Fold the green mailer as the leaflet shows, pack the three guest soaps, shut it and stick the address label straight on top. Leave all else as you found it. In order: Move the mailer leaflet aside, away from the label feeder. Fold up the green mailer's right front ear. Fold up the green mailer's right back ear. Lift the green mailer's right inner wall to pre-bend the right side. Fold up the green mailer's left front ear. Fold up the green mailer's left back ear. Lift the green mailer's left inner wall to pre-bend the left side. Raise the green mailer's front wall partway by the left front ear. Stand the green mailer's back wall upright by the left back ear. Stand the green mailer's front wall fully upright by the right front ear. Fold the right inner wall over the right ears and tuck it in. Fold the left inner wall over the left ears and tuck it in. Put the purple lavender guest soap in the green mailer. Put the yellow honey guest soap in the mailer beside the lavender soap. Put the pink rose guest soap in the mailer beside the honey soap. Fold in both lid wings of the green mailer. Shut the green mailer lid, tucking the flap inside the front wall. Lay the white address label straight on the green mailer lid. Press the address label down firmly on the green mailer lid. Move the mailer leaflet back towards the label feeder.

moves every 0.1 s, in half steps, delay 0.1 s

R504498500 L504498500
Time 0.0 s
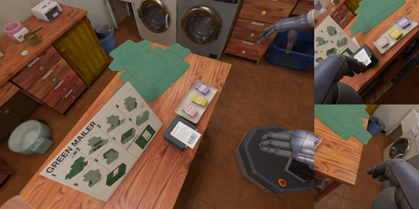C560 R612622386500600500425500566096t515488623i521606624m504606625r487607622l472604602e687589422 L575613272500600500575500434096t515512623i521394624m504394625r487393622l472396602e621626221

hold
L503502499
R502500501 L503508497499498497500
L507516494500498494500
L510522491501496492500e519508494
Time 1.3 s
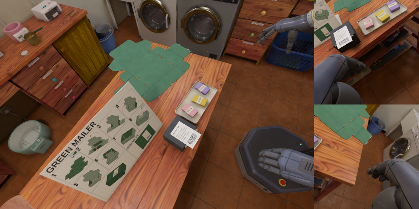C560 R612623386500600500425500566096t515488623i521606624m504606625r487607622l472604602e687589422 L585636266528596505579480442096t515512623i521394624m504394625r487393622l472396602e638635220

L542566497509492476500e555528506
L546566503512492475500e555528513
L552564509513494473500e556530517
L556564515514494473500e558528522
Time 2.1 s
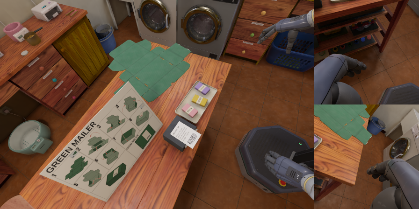C560 R612623386500600500425500566096t515488623i521606624m504606625r487607622l472604602e687589422 L608663274561573530573463442096t515512623i521394624m504394625r487393622l472396602e664648230

L551538562528496478500e547530550
L546528571529498481500
L539518577529498485500
L533508583532498489500e529530565
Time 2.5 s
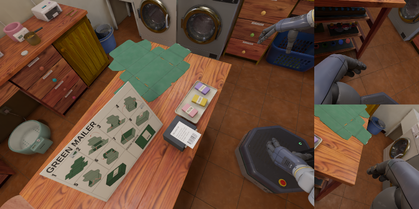C560 R612623386500600500425500566096t515488623i521606624m504606625r487607622l472604602e687589422 L618669291569555546569466436096t515512623i521394624m504394625r487393622l472396602e674655242

L525496587533500491500e521530568
L515486589532500495500e510528570
L504476589532500499500e501524571
L497466587532502501500e493522570
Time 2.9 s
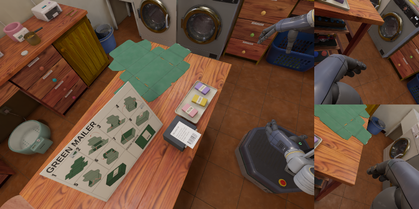C560 R612623386500600500425500566096t515488623i521606624m504606625r487607622l472604602e687589422 L621666311572539558568480429096t515512623i521394624m504394625r487393622l472396602e677661257

L490458582530504505500e483520566
L484450575528504511500e474520563
L478444569527504514500e465518557
L475440561524504516500e459514551
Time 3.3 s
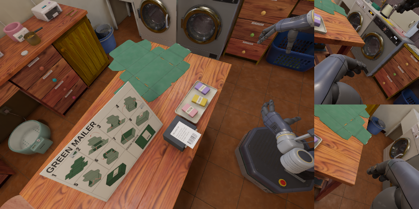C560 R612623386500600500425500566096t515488623i521606624m504606625r487607622l472604602e687589422 L618655328571531563566501425096t515512623i521394624m504394625r487393622l472396602e671665271

L471438553521504519500e451510543
L470438544517504522500
L471440536515506523500
L473442531510506523500e438502517
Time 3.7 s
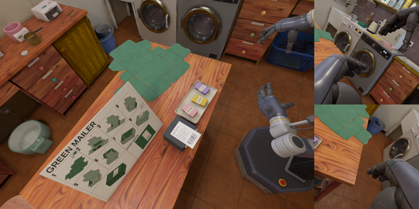C560 R612623386500600500425500566096t515488623i521606624m504606625r487607622l472604602e687589422 L611642339569533564561521424096t515512623i521394624m504394625r487393622l472396602e659667279

L474448522505504526500e435500503
L473452515503504527500e432496493
L477460510499506525500e434492488
L481470506493504523500e437490480
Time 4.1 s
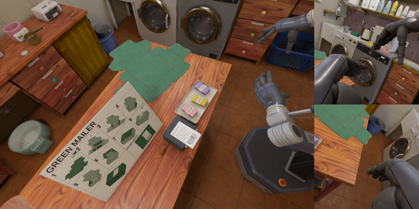C560 R612622386500600500425500566096t515488623i521606624m504606625r487607622l472604602e687589422 L604632343564545562552534422096t515512623i521394624m504394625r487393622l472396602e644666279

L481480499490504522500e442488472
L482488495488504521500e445484464
R503498499 L485496490486502520500e452482458
L486504486483502517500e458482454
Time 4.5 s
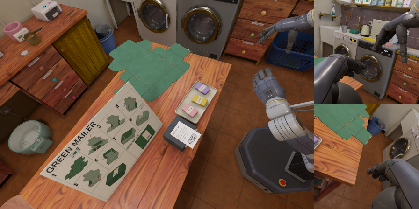C560 R612623386500600500425500566096t515488623i521606624m504606625r487607622l472604602e687589422 L600630341557561555544534417096t515512623i521394624m504394625r487393622l472396602e632663271

L487510482482502514500e461478451
L486516480480500514500e467476447
L488522476479500511500e474474445
L490528470477500509500e480474445
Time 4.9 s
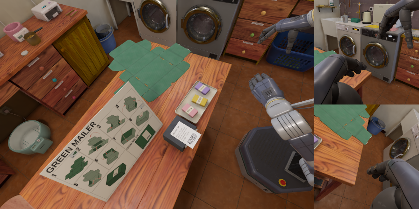C560 R612622386500600500425500566096t515488623i521606624m504606625r487607622l472604602e687589422 L596635337551574544541525412096t515512623i521394624m504394625r487393622l472396602e625658259

L491530469478500507500e485474445
L493532467479498505500e488474446
L496532466478498502500e494474448
L496532464478498500500e496474454
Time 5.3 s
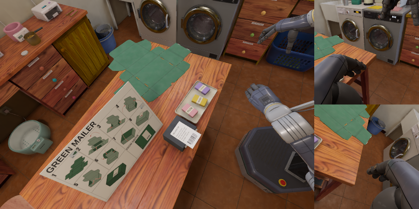C560 R612622386500600500425500566096t515488623i521606624m504606625r487607622l472604602e687589422 L594642329548582532541511409096t515512623i521394624m504394625r487393622l472396602e623652248

L499532463480498501500e500474455
L501532464483498500500e503476458
L502530467484498498500e504478463
L502526467484498498500e504478467
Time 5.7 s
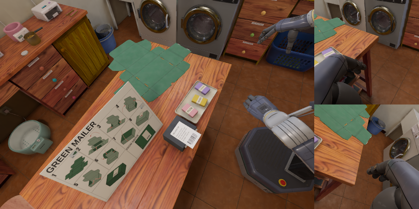C560 R612623386500600500425500566096t515488623i521606624m504606625r487607622l472604602e687589422 L593650321548585521543498410096t515512623i521394624m504394625r487393622l472396602e624647238

L503522469485498499500e504480472
L504520474488498498500e507484475
L504518478490498498500e506486479
L505514481492498499500e505490482
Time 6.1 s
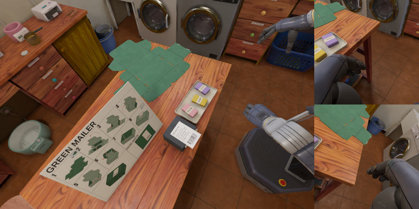C560 R612622386500600500425500566096t515488623i521606624m504606625r487607622l472604602e687589422 L594655314550586514544489411096t515512623i521394624m504394625r487393622l472396602e626643233

L506510485494498498500e502492488
L504506491e501494492
L504502495498500499500
hold
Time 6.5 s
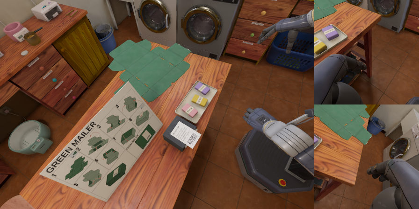C560 R612623386500600500425500566096t515488623i521606624m504606625r487607622l472604602e687589422 L594657312551585512545486412096t515512623i521394624m504394625r487393622l472396602e627642231

hold
L502498501
hold
hold
L504498501
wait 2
L488484493498496499500t500499500i500501500m500502500r500502500l500501501
L470468489495492496500t500490501i500510501m500510500r500510500l500507504
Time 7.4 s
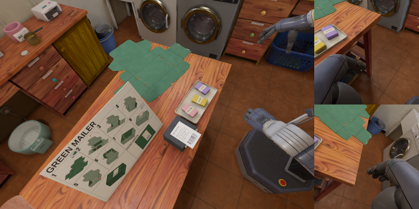C560 R612622386500600500425500566096t515488623i521606624m504606625r487607622l472604602e687589422 L594656312551585512545485412096t515512623i521394624m504394625r487393622l472396602e626641231

L457458484495488492500t500488501i500513501m500512500r500512500l500508504
L448452480493486491500t500485501i500513501m500512500r500512500l501508504
L444448479493486491500t500487500i500512500m500512500r500512500l501508503
L443446480493486491500t500488500i500511500m500512500r500512500l500508503
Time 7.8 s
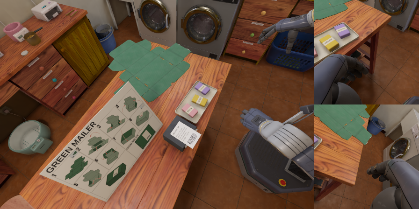C560 R612623386500600500425500566096t515488623i521606624m504606625r487607622l472604602e687589422 L583647308555583512552478417074t515497625i521409626m504407625r488407622l472405607e615632230

L443444480491484490500t500489500i500510500m500512500r500512500l500509502e451440499
L443444480491484490500t500495500i500504500m500505500r500505500l500507501e455438500
L442446478493484491500t500497500i500504500m500505500r500505500l500505500e459442506
L442446478493484491500i500502500m500501500l500505500
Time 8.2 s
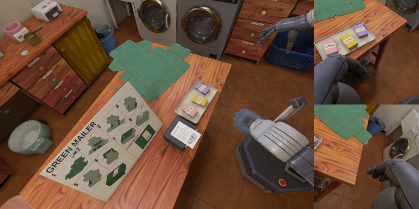C560 R612622386500600500425500566096t515488623i521606624m504606625r487607622l472604602e687589422 L570635303559579514559469425051t515486624i521420626m504419625r488419622l473416610e606619230

L444446479491486490500t501488498i500508499m500504499r500502500
L444446479491486490500t500497500i500503500m500501500
L444446479493484491500t500501500i500499500
L444446479493484491500
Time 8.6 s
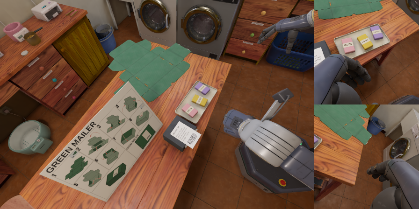C560 R612623386500600500425500566096t515488623i521606624m504606625r487607622l472604602e687589422 L557623299564575517564460435041t516480624i521425625m504422625r488422622l472420610e597607234

L448450480492486493500
L453454482492488493500
L461460485494490493500
L470466489495492496500e483454523
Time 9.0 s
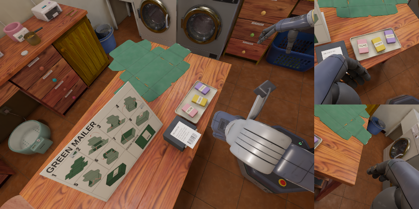C560 R612622386500600500425500566096t515488623i521606624m504606625r487607622l472604602e687589422 L545612294567572520568452444046t515484624i521422625m504422625r488422622l472420610e591595240

L485480494497494497500
hold
hold
hold
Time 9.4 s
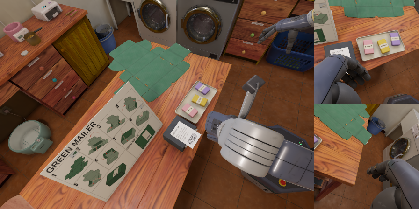C560 R612622386500600500425500566096t515488623i521606624m504606625r487607622l472604602e687589422 L542609293568571521569450447047t515484624i521422625m504422625r488422622l472420610e590591242

hold
L503500499
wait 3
R503494499 L504494501
R504480500e500482500 L504480501e499482504
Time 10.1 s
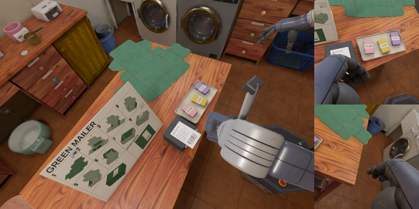C560 R612622386500600500425500566096t515488623i521606624m504606625r487607622l472604602e687589422 L542609293568571521569450447047t515484624i521422625m504422625r488422622l472420610e590591242

R504464501e500468500 L504464500e499468502
R504456501e500460500 L504454500e499458504
R504460500e498464499 L504458500e499460504
R503470499e500468500 L504468501e497466501
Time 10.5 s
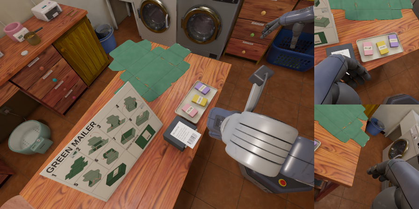C560 R613614386500600500425500566096t515488623i521606624m504606625r487607622l472604602e687581422 L542600293568571521569450447047t515484624i521422625m504422625r488422622l472420610e590583242

R502486501
hold
hold
hold
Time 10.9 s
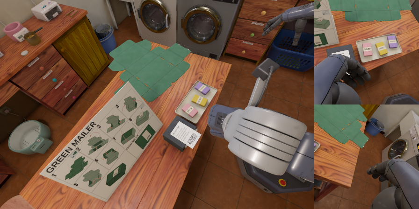C560 R612612386500600500425500566096t515488623i521606624m504606625r487607622l472604602e687579422 L542599293568571521569450447047t515484624i521422625m504422625r488422622l472420610e590581242

hold
hold
B504503500
B510507500
B517512500
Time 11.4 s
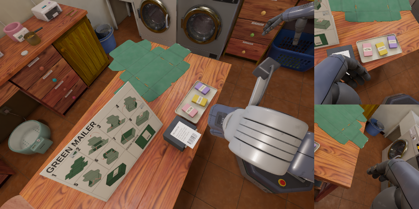C560 R611612386500600500425500566096t515488623i521606624m504606625r487607622l472604602e685579423 L540598293567571521569450447047t515484624i521422625m504422625r488422622l472420610e588581242

B524517500
B531523500
B537527500
B542530500
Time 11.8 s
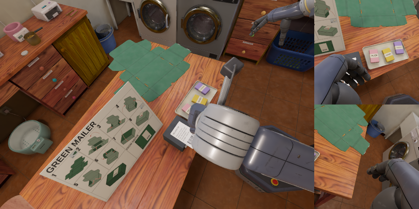C560 R594612388500600500425500566096t515488623i521606624m504606625r487607622l472604602e669579424 L524599295568571521569450447047t515484624i521422625m504422625r488422622l472420610e572581244

B546533500
B550535500
B552537500
B554539500
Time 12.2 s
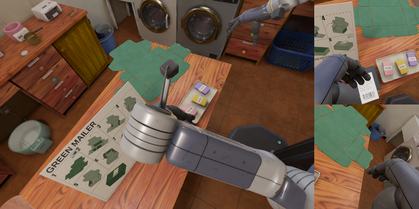C560 R568612390500600500425500566096t515488623i521606624m504606625r487607622l472604602e642579427 L497599298568571521569450447047t515484624i521422625m504422625r488422622l472420610e546581246

B555540500
B555539500
B554538500
B552537500
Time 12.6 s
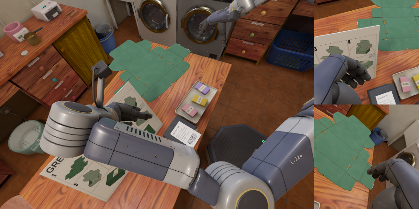C560 R538612393500600500425500566096t515488623i521606624m504606625r487607622l472604602e613579430 L467599301568571521568450447047t515484624i521422625m504422625r488422622l472420610e516581249

R506498500 B548535500
B544532500
B540529500
B535525500
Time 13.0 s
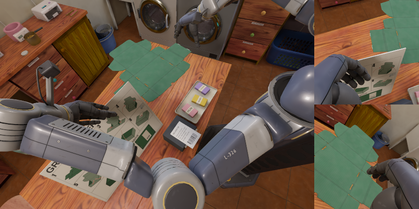C560 R513612395500600500425500566096t515488623i521606624m504606625r487607622l472604602e588579432 L442599303568571521568450447047t515484624i521422625m504422625r488422622l472420610e492581251

L506496500 B529521500
B523516500
B516511500
B508506500
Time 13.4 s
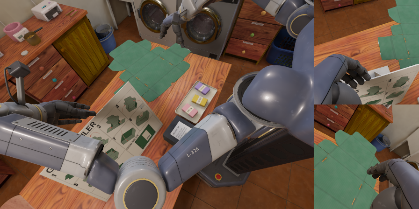C560 R500612397501600500425500566096t515488623i521606624m504606625r487607622l472604602e576579434 L429599304568571521568450447047t515484624i521422625m504422625r488422622l472420610e479581252

hold
hold
hold
hold
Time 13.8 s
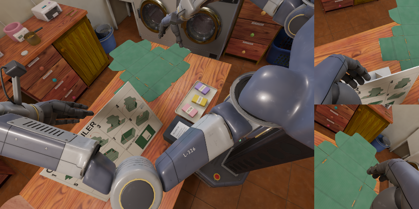C560 R501612397500600500425500566096t515488623i521606624m504606625r487607622l472604602e575579433 L430598304567571521569450447047t515484624i521422625m504422625r488422622l472420610e478581252

hold
hold
hold
hold
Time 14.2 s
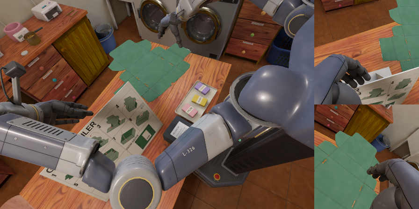C560 R500612397500600500425500566096t515488623i521606624m504606625r487607622l472604602e575579433 L429599304568571521568450447047t515484624i521422625m504422625r488422622l472420610e478581253

hold
hold
L487516501t500495500i500505500m500505500r500505500l500504500
L471536502
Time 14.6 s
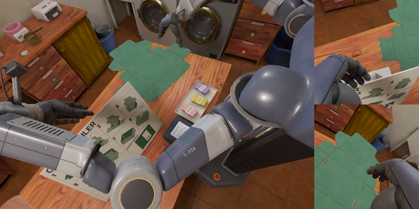C560 R500612397500600500425500566096t515488623i521606624m504606625r487607622l472604602e575579433 L428600304567571521569450447045t515483624i521423625m504423625r488423622l472421610e477581253

L468554499i500505500m500505500r500505500
L477562493t500497500i500505500m500505500r500505500l500504500
L498558489t500497500i500505500m500505500r500505500
L519552484t500497500i500505500m500505500r500505500l500504500
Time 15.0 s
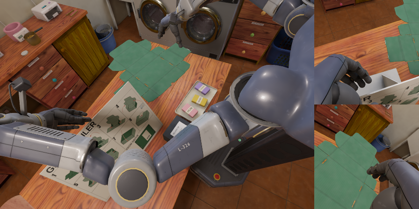C560 R500612397500600500425500566096t515488623i521606624m504606625r487607622l472604602e575579433 L423613303568570521568450447033t515478624i521430625m504430625r488430622l472426610e476587256

L524542483499500502500t500496500i500505500m500505500r500505500l500504500e517528472
L520530488i500505500m500505500r500505500l500504500
L513514494t499496500i500505500m500505500r500505500l500505500
Lt499496500i500505500m500505500r500505500l500505500
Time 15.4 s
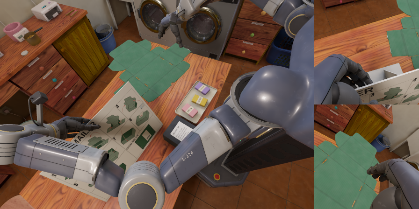C560 R500612397500600500425500566096t515488623i521606624m504606625r487607622l472604602e575579433 L426620300567571520569450447023t515474624i521437626m504436625r488436622l472431610e480592251

Lt500496500i500506500m500505500r500505500l500506500
Lt500496500i500506500m500505500r500505500l500506500
Lt500496500i500506500m500505500r500505500l500506500
Lt500496500m500505500r500505500l500506500
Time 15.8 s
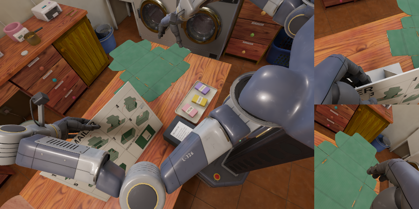C560 R500612397500600500425500566096t515488623i521606624m504606625r487607622l472604602e575579433 L426620300567571520569450447011t515469624i521443626m504442626r488442622l472439610e480592251

Lt500496500i500500499m500506499r500505500l501506500
Lt500495500m500506499r500505500l501506500
Lt500495500m500501500l500505500
Lt500495500m500499500
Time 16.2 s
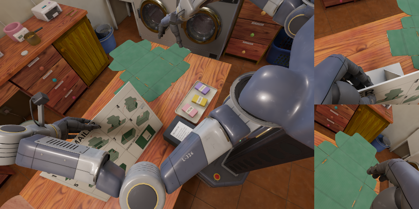C560 R500612397500600500425500566096t515488623i521606624m504606625r487607622l472604602e575579433 L426620300567571520569450447004t515464624i521443625m504447626r487448622l472446610e480592251

Lt500497500i500499500
Lt501488496i500505498m500505498r500503499l500501500
Lt503477489i499512495m500509496r501505498
Lt504468483i499516493m501511495r501507497
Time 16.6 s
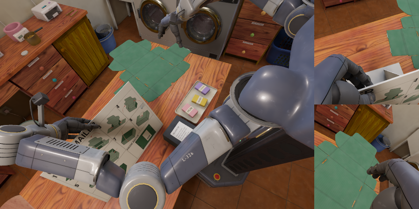C560 R500612397500600500425500566096t515488623i521606624m504606625r487607622l472604602e575579433 L426620300568571520568450447000t515460624i521446624m504447626r487447623l472447610e480592251

Lt504470484m501511494
Li499514494m501512494r501507497l501501499
hold
hold
L510492495501500503500
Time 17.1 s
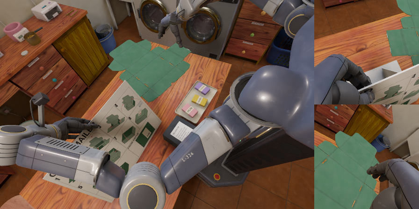C560 R500612397500600500425500566096t515488623i521606624m504606625r487607622l472604602e575579433 L426620300567571521569450447000t515459623i520446624m503447625r487449622l473449609e480592250

L521486491503500508500
L530480484506500511500
L538476478508500514500
L544474474509500516500
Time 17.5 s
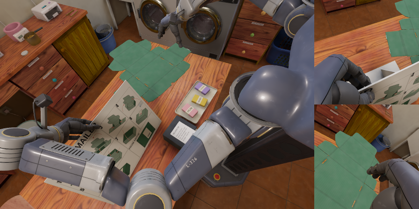C560 R500612397500600500425500566096t515488623i521606624m504606625r487607622l472604602e575579433 L430618298563574523571457445000t515459623i520446624m503448625r487450622l473449609e486596243

L547470473510500519500
L546466475510500519500
L540462479510500514500e538508467
L524460488505500508500
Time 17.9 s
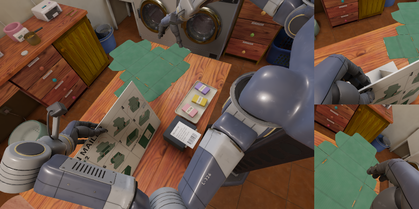C560 R500612397500600500425500566096t515488623i521606624m504606625r487607622l472604602e575579433 L439612292552580529577471442000t515459623i520446624m503448625r488451621l473449609e496600234

L510456495t503471485i500516493r501503499
L504458501
L501464503
L502478501
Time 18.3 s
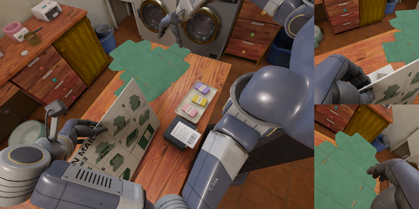C560 R500612397500600500425500566096t515488623i521606624m504606625r487607622l472604602e575579433 L441603291550581530577474442000t516459623i521446624m503449625r488451621l473449609e495596233

hold
hold
hold
L504470500
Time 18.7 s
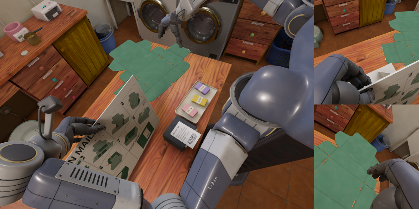C560 R500612397500600500425500566096t515488623i521606624m504606625r487607622l472604602e575579433 L441602291550581531577474442000t516459623i521446624m503449625r488451622l473449609e495595234

L503444499
L499436497500494500500e488458504
L495444492500486500500t502472485e496462499
L487470484500476500500e507480492
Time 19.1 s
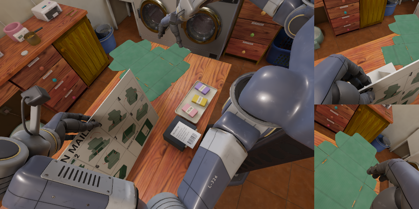C560 R500612397500600500425500566096t515488623i521606624m504606625r487607622l472604602e575579433 L440591291549581532579474445000t516459623i521446624m503449625r488451622l473449609e493588234

L482496480500468500500e516498487
L480510480500466500500e518508486
L478510479500466500500e518506486
L477510481500464500500
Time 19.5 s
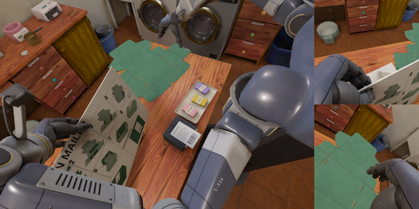C560 R500612397500600500425500566096t515488623i521606624m504606625r487607622l472604602e575579433 L435591287540581543590474464000t516459623i521446624m503449625r488451622l473449609e497588230

L480508480500464500500
L482510480500466500500
L482510480498466499500
L480510480498464499500
